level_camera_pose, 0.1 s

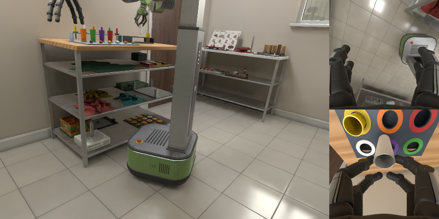R -241 -63 2110, -22 94 25, -76 0 -65, 34, tips 18 -24 146, 18 26 146, -18 12 143, -18 -11 143. L -416 -25 957, 0 100 0, 29 0 96, 126, tips 18 74 147, 18 -74 147, -18 -74 147, -18 74 147. Base. Camera 962, 2 34 94, 100 -7 0
R440484777478594525424500435034t500500500i500500500m500500500r500500500 L396494489500600500529500596126t500500500i500500500m500500500r500500500 B500500500

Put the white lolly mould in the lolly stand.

R444485789479594527421500438019t500511497i500487496m500501500
